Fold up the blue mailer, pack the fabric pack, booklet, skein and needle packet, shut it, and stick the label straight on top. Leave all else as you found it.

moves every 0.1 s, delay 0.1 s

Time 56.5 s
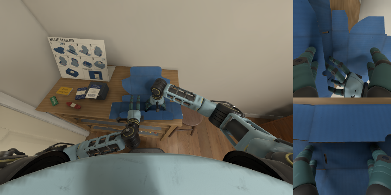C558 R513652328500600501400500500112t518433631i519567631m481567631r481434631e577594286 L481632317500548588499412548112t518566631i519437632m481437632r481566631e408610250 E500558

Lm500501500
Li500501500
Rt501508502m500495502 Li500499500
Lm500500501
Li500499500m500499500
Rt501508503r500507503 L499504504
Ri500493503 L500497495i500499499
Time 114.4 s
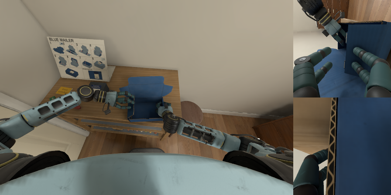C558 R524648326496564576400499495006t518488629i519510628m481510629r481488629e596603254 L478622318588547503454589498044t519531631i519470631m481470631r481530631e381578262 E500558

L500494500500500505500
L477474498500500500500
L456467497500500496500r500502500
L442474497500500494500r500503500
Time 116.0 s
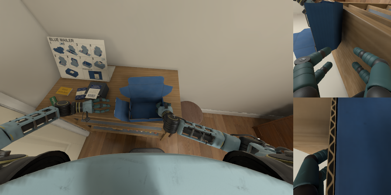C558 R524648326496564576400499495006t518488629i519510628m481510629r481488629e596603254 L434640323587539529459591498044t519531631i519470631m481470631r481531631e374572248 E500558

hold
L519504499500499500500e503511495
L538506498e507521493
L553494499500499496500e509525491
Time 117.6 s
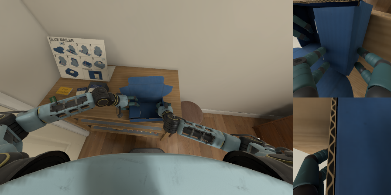C558 R524647326496564576400500496006t518488629i519510628m481510629r481488629e596603254 L475639323542587525411545496059t519537631i519461631m481466631r481534631e389581273 E500558

L500517501497500522500t500494499
L499516500498500519500t500493499i500508499m500505499r500494499
L498515499498500520500t500493499i500508499m500506499r500492499
L498514499498500522500t500494500i500507499m500506499r500492499
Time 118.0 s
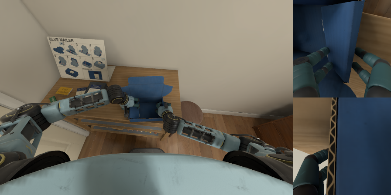C558 R524647326496565576400500496006t518488629i519510628m481510629r481488629e595603254 L475645324518596522402519495045t519530630i519469631m481474630r481528630e397584280 E500558

L497511499498500517500t500494500i500507499m500508499r500492499
L495507498499500508500t500494500i500508499m500508499r500491499
L494504498499500499500t500493499i500510499m500509499r500489498
L493503498500500494500t500492498i500511498m500510498r500488497
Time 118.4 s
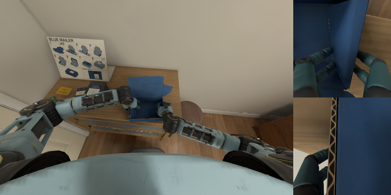C558 R524647326496565576400499496006t518488629i519510628m481510629r481488629e595603254 L473648324501598521400502495032t519524630i519475630m481479629r481523630e402585284 E500558

L493502499500500491500t500492498i500512497m500512497r500488497
L494501499500500490500t500492499i500511497m500513497r500488497
L494501499500499490500i500512496m500514495r500488496
L495501499500499490500t500494498i500514495m500517493r500489496
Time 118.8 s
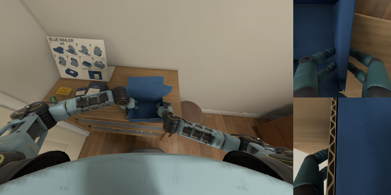C558 R524647326496565576400499496006t518488629i519510628m481510629r481488629e595603254 L471648324510597522401511495020t519517629i519480630m481481630r481516629e397584280 E500558

L496501500500500490500t500494498i500516494m500520492r500489496
Rm500494497 L496500500500500491500t500494498i500517494m500521491r500488496
L496500500501500492500t500493497i500518493m500522490r500488495
L497500500501500494500t500493497m500521490r500488495
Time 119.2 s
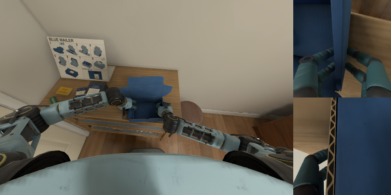C558 R524647326496565576400499496006t518488629i519511628m481511629r481489629e595603254 L471648323522595522403524495014t518515629i519484629m481484630r481512628e392583275 E500558

L500500500500500504500t500493498m500520491r500487495
L502501500498500516500t500490497i500513494m500519491r500485494
L504502501498499525500i500514493m500520490r500484493
L504503501498499528500t500489496i500515493m500521490r500482492
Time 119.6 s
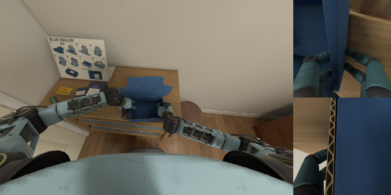C558 R524647326496564576400499496006t518488629i519511628m481511629r481489629e596603254 L470649323519596522402520495005t518512628i519491627m481489628r481510628e394584277 E500558

L504502501499500525500i500516492m500521489r500480490
L503502500499500521500t500488495i500517492r500478489
L502502500499500513500t500487494i500517491m500520489r500476487
Lt500486493i500518490m500521488r500474485
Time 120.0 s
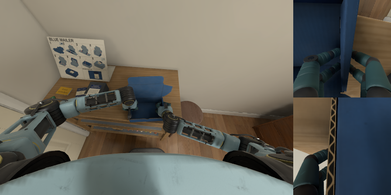C558 R524648326496565576400500496006t518488629i519511628m481511629r481489629e595603254 L471649324489597520401490495003t519512628i519492626m481492627r481512629e406586286 E500558

Lt500485493i500518490r500473484
Lt500485492i500519489m500522487r500471482
hold
R502510499508502500500 Lt500485493i500519490m500521488r500473484
R503507499503501500500 Lt500489495i500513494m500515492r500478488
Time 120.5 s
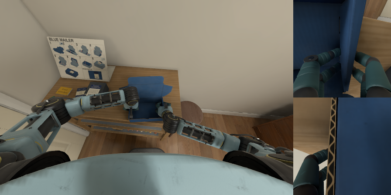C558 R524648326497565576400500496006t518488629i519511628m481511629r481489629e595603254 L471649324484597520401485494003t519512629i519492626m481493627r481512629e409586287 E500558

R503504499497499500500 Lt500492496i500509496m500511494r500482491
R504503500488497501500 Lt500494498i500506498m500509497r500485493
R503501501480496502500 L499499499502501499500t500495498i500504499m500507497r500487494
R503502502472495504500i500496499r500506498 L497498498512503486500t500496499i500503500m500506498r500488495
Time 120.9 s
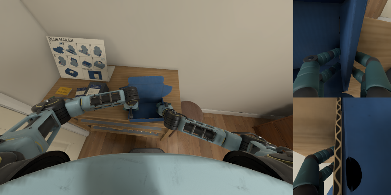C558 R524648325494576565400498493007t518489628i519512628m481511629r481490629e597601257 L471649323484597520401485494004t519512629i519491627m481491628r481512629e408586286 E500558

R502503503470495505500t500501500i500494498r500505498 L495497497523506473500t500497499m500506498
R501502502477497504500 L496496494531506479500i500503499m500506498r500489495
L498497493534501495500t500499499i500505498r500492496
L501499494533496507500m500509496r500494497
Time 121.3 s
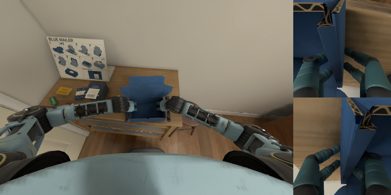C558 R525649326488590541401491491007t518489629i519512629m481511629r481490628e597598263 L470648323505587549400507499006t519511628i519489628m481488630r481509629e396587275 E500558

L503501496531494509500t500500501r500495498e516520495
L503502496527496507500
Rr500504499 L501503496522498504500t500499500i500504498m500508496
L500504497516499501500i500503499
